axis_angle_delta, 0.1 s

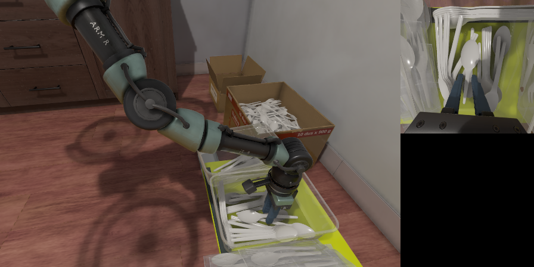R 373 -321 295, 1 0 -100, 45 89 0, 20. Camera 60 -473 836, 39 67 -64, 86 -50 0

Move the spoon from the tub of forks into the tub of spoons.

position: 0.0 0.0 0.0; gripper: 2.5
